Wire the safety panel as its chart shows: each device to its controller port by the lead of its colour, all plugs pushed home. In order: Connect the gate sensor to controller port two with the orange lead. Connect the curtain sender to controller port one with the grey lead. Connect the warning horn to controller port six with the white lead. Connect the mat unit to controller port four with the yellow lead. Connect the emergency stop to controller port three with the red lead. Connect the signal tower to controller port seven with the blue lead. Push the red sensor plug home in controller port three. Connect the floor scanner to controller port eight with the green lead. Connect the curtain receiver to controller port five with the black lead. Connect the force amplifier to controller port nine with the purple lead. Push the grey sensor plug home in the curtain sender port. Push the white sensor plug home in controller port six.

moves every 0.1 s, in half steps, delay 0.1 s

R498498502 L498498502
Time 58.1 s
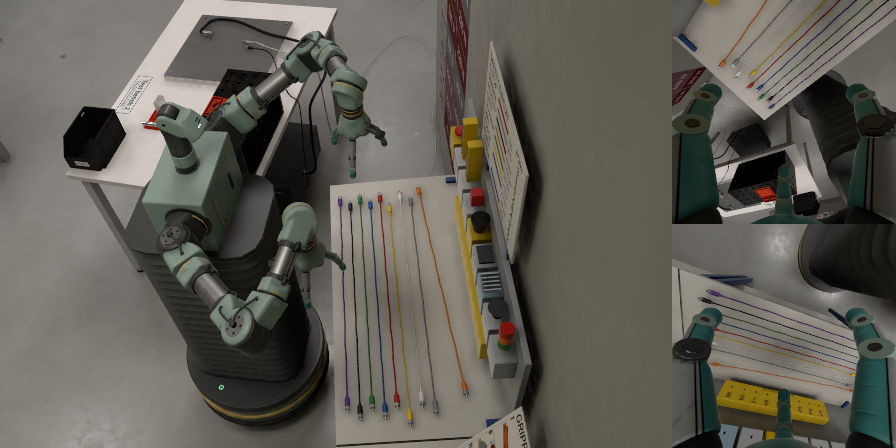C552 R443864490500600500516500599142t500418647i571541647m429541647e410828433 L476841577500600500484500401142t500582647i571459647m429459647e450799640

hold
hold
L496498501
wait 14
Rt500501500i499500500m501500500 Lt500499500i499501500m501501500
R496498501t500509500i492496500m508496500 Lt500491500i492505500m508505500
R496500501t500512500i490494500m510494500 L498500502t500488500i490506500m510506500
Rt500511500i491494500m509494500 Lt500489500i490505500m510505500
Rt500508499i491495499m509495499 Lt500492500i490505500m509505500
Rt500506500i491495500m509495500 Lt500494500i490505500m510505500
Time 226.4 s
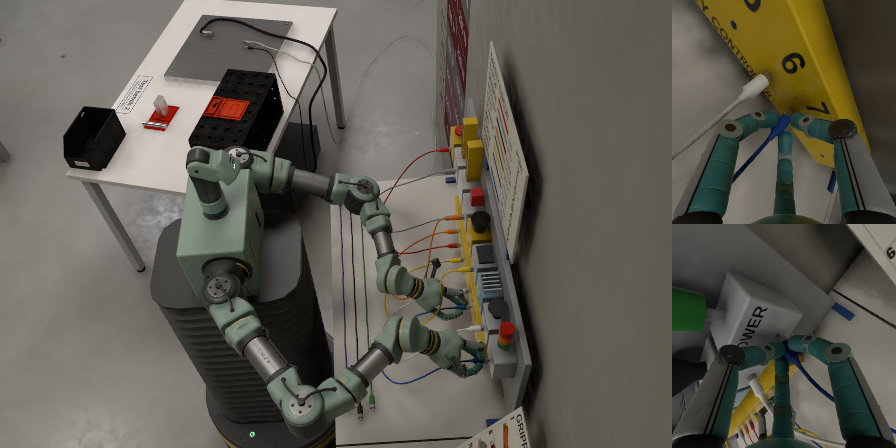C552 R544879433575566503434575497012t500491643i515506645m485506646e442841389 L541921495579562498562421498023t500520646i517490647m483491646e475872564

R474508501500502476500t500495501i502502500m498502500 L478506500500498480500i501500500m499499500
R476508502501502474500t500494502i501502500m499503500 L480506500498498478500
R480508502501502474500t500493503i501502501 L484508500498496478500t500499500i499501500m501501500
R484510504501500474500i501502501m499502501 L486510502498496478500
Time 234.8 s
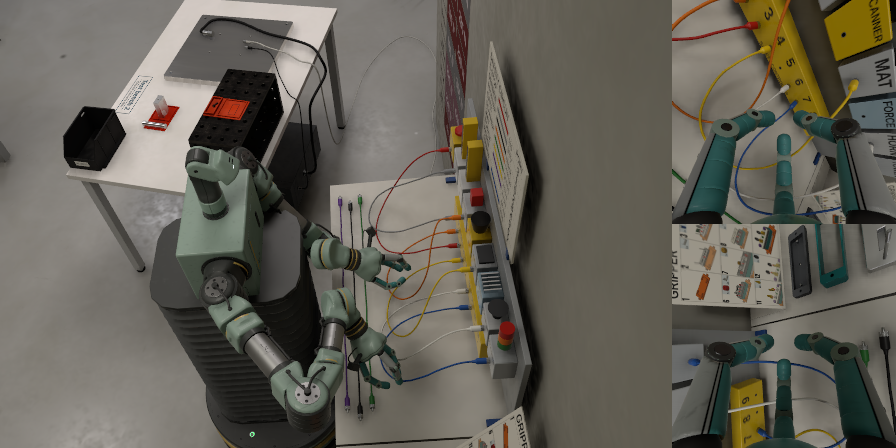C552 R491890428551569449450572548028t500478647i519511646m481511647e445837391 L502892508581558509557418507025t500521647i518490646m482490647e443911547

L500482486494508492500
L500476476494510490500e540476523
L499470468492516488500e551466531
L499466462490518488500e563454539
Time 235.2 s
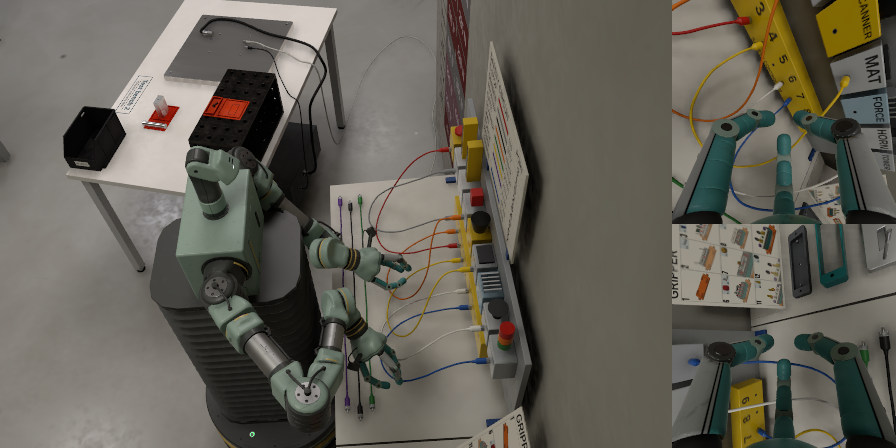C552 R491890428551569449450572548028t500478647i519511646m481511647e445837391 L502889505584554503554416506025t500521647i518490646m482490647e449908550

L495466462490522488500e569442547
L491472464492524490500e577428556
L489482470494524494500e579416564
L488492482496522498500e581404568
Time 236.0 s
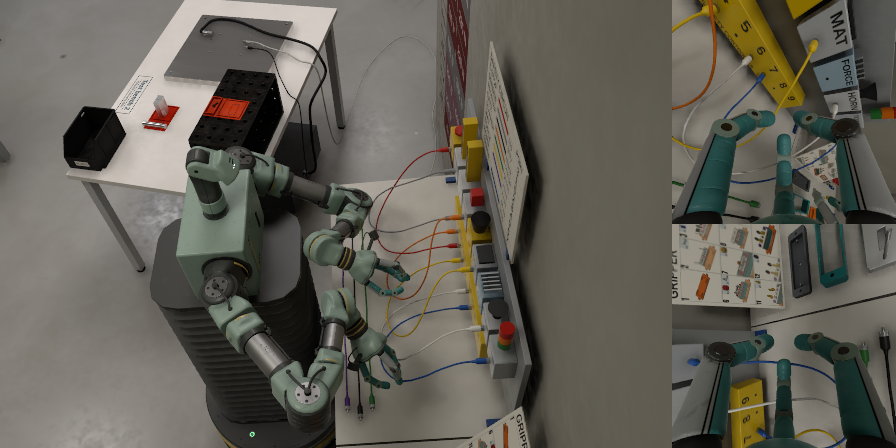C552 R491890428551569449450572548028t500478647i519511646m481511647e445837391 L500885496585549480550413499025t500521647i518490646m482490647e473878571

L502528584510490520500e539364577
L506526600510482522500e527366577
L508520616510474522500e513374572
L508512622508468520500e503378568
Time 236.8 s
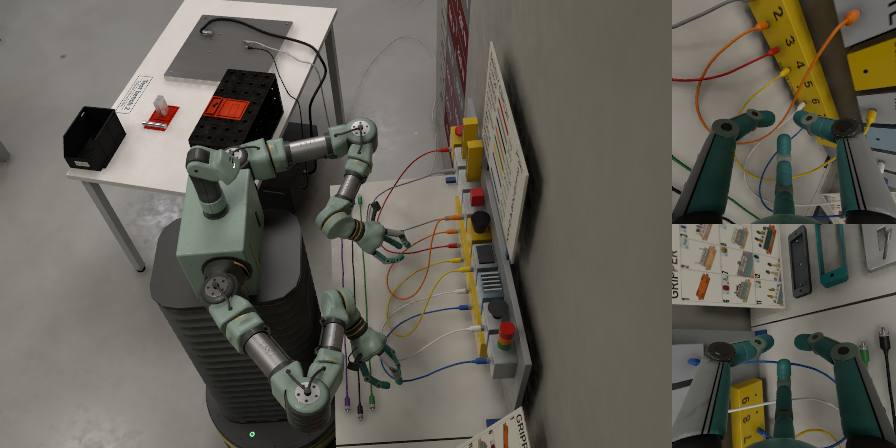C552 R491890428551569449450572548028t500478647i519511646m481511647e445837391 L502893534574567508566426509025t500521647i518490646m482490647e477835595

L492490580500470508500e483444534
L491492560500478506500e487462528
L493496540500484504500e492478518
L496496522e496492510
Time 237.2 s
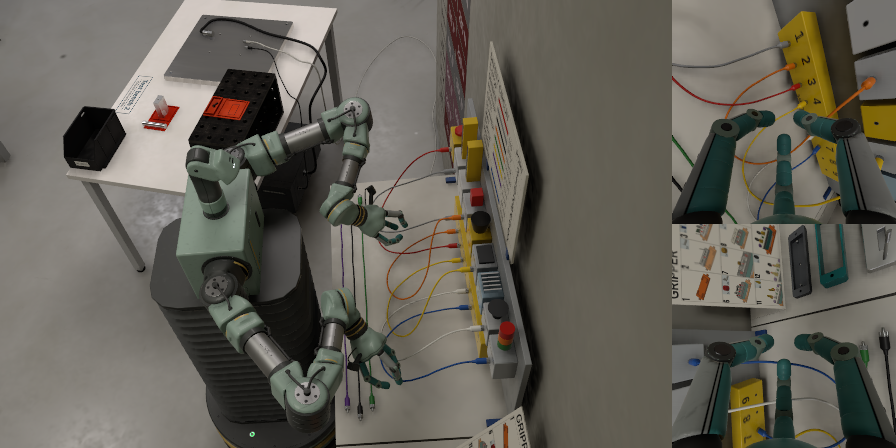C552 R491890428551569449450572548028t500478647i519511646m481511647e445837391 L501892547568571520567429521025t500521647i518490646m482490647e475826600

Le498498502
hold
hold
hold
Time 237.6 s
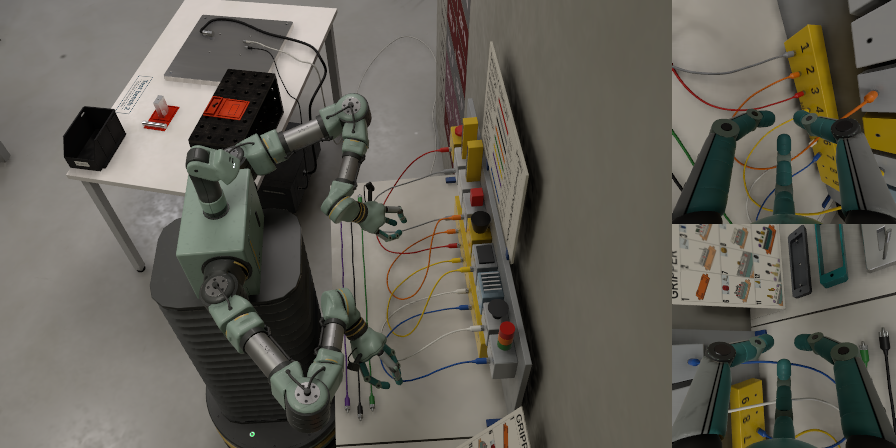C552 R491890428551569449450572548028t500478647i519511646m481511647e445837391 L501892549567571522567429522025t500521647i518490646m482490647e474825600

R490504502500508500500 L506506502500504494500
R480514500500516500500 L514516502502508488500
R466528495500528500500 L526530505504514482500
R454536493498536500500 L534536505504520476500
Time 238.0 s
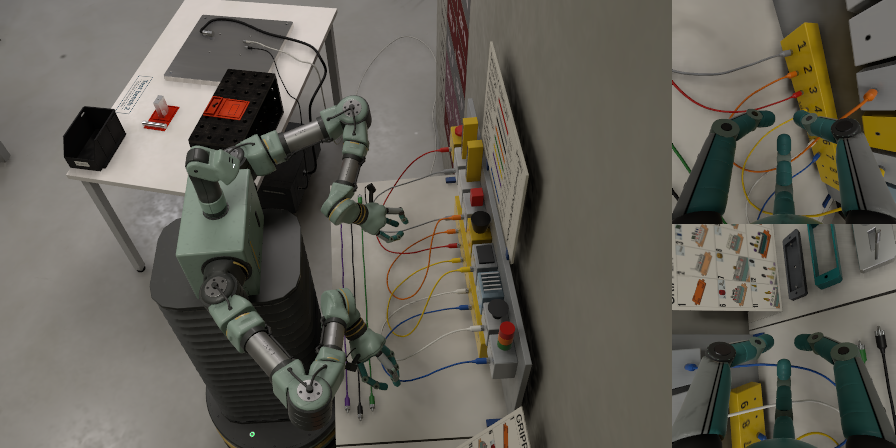C552 R488893427547569445454572552028t500478647i519511646m481511647e447836393 L504894549572567520564425519025t500521647i518490646m482490647e475830601

R448542491498542498500 L540542505505522472500
R446542491498546498500 L540542505505524468500
R446542489498546498500 L540542505505522468500
R446544491498546500500 L540542503505522470500
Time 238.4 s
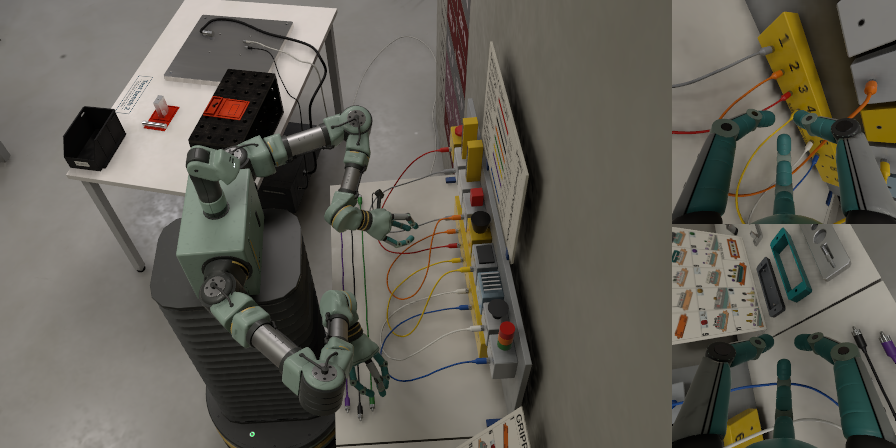C552 R479901425531568434470573562028t500478647i519511646m481511647e455832400 L512902550584552511552415508026t500521647i518490646m482490647e474844606

R454548499498542500500 L540540503505520472500
R464552511498540500500 L542536503502518476500
R477560532498534500500e553540559 L544530503502514482500
R489568548500530500500 L546524503500508488500
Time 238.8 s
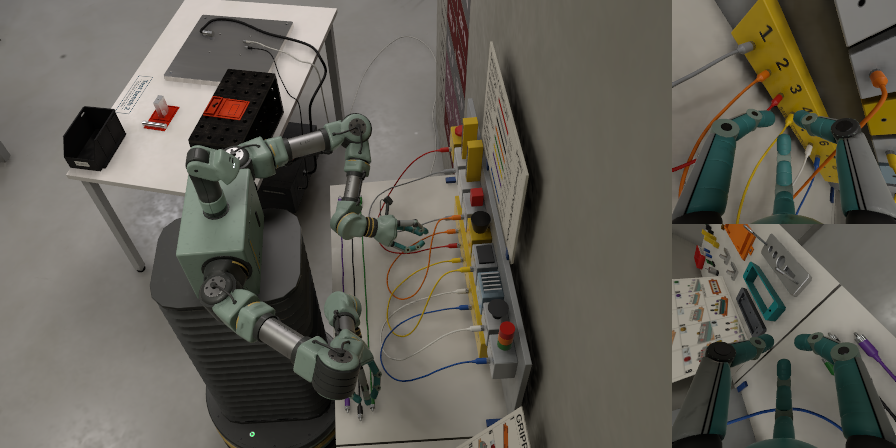C552 R472910426514567427487574566028t500478647i519511646m481511647e463834409 L520908550592539503539408501026t500521647i518490646m482490647e472851609

R497574562500524500500 L546522501500504492500
R503572564500522498500 L546522501
R503560556500518498500 L548524501500500496500e502518490
R503544542502514498500 L548528501500500494500e500528492
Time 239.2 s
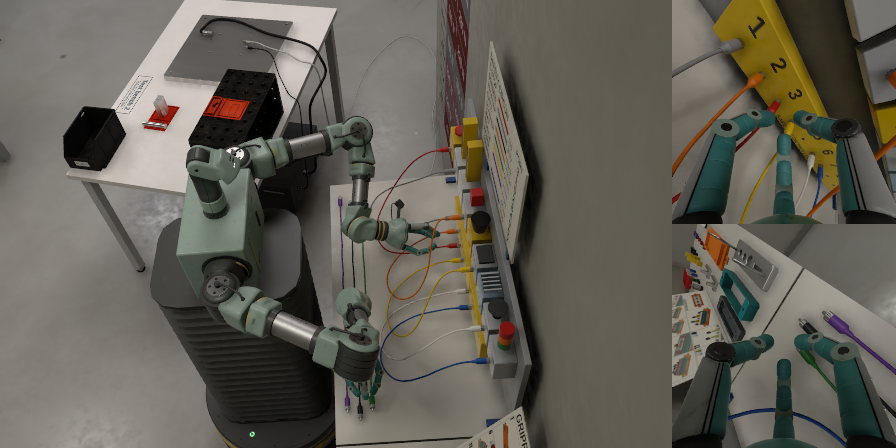C552 R472924436504567425497575566028t500478647i519511646m481511647e472844423 L529913550594535502535406500026t500521647i518490646m482490647e473853607

R500524524502508500500 L542530501e498536492
L532524501500500496500e500524490
L518514500e502510490
L506506500500500498500
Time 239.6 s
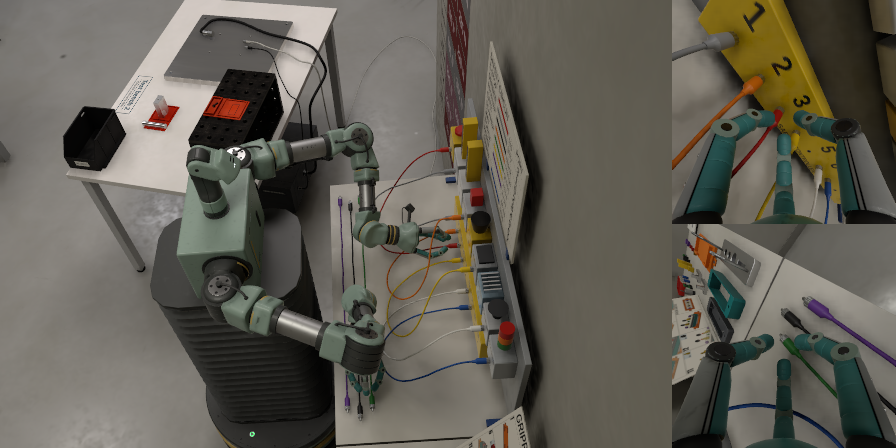C552 R472927439501567426499574567028t500478647i519511646m481511647e473847426 L536918550594533502533406500026t500521647i518490646m482490647e473858606

hold
hold
R498498502
hold
hold
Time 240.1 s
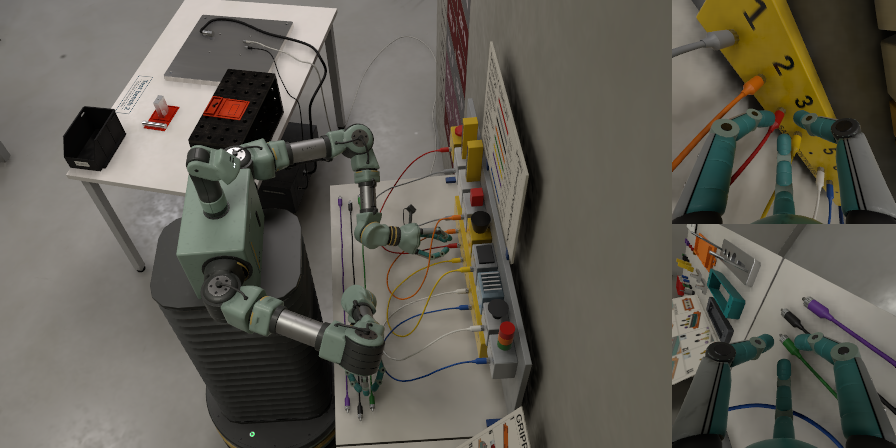C552 R472927439501567426499574567028t500478647i519511646m481511647e473847426 L536918550595532502532405500026t500521647i518490646m482490647e473858605

R498498500
L498496498
R498498498
hold
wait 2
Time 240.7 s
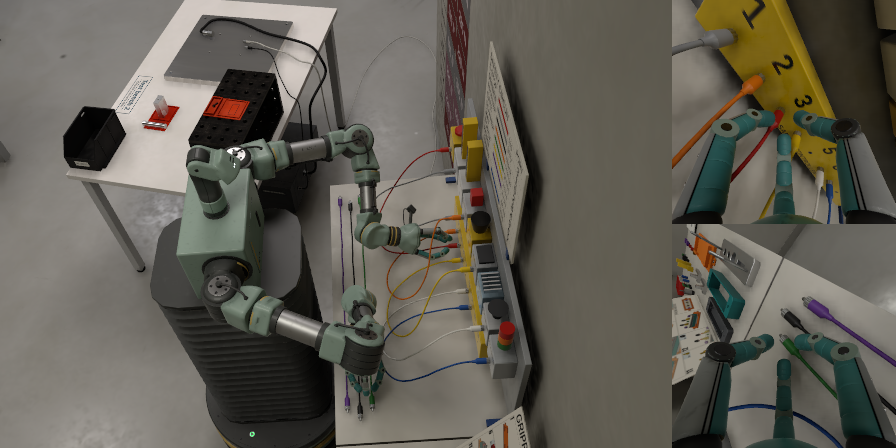C552 R472927439501567426499574567028t500478647i519511646m481511647e473847425 L536918550595532502532405500026t500521647i518490646m482490647e473858605

L494508502
L492516502498500500500t500497500i498501500m503501500
L492524502t500495498i495503498m505503498
L496522500t500497500i498501500m502501500
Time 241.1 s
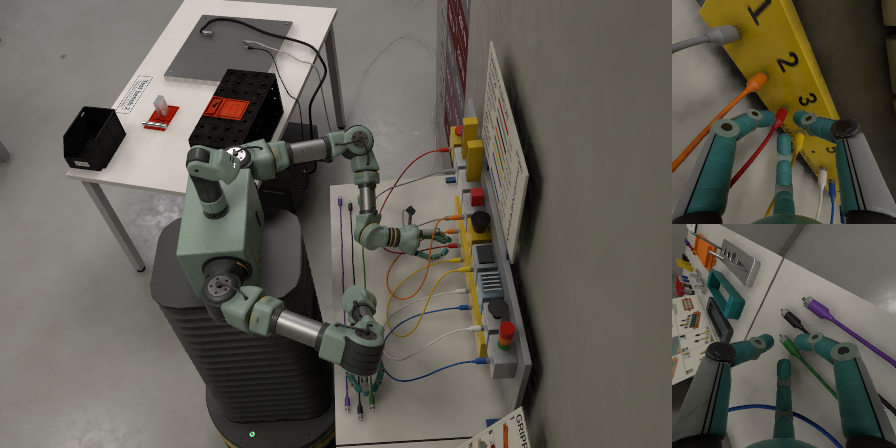C552 R472927439501567426499574567028t500478647i519511646m481511647e473847425 L536920550595532502532405501021t500519646i516491646m484490646e473860605

Lt500495498i495503497m506504497
Lt500501501i502499501m499500501
L498498500i501499501
Lt500498501i500500502m501500502
Lt500496501i497502501m503502501
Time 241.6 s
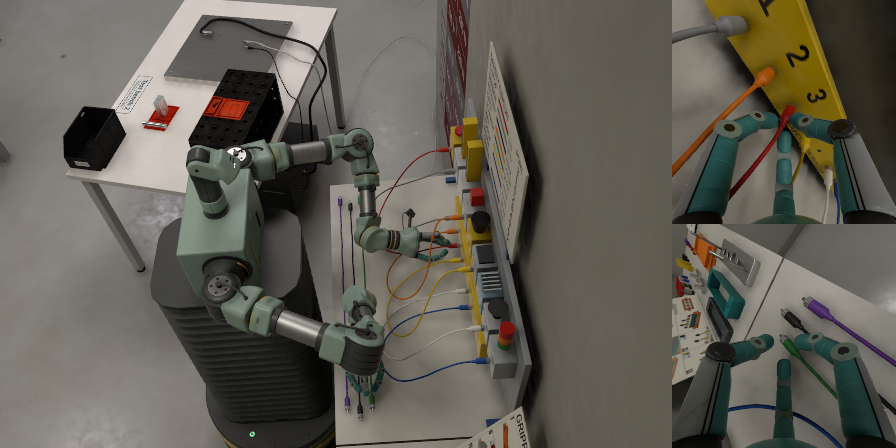C552 R472927439501567426499574567028t500478647i519511646m481511647e473847425 L536923550595533502532405501019t500518647i515491646m485492646e472861605

Lt500495500i496502500m504502500
Lt500495500i495503500m505503500
Lt500498499i498501499m503502499
Lt500493497i492505496m509505496
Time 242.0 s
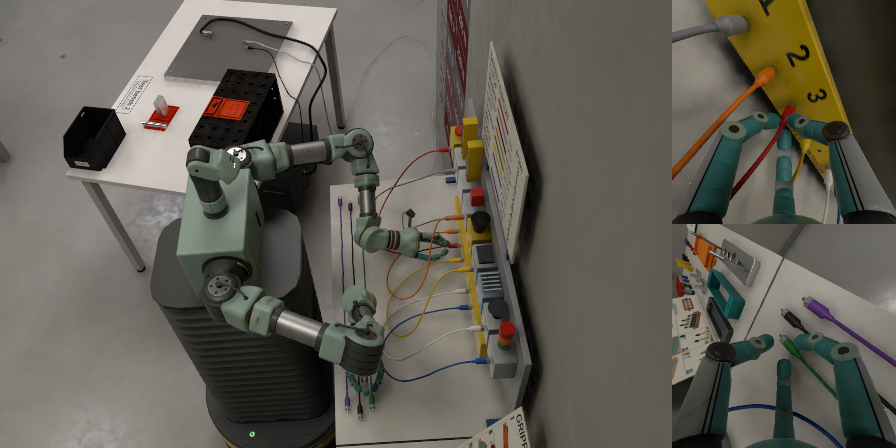C552 R472927439501567426499574567028t500478647i519511646m481511647e473847425 L536923550595533502533405501008t500512647i511494647m490494647e472861605

Lt500489495i487508493m513508492
L500496502t500491496i489506494m510506494
L504494502i489506494m510506494
L508496502i490505494m510505494
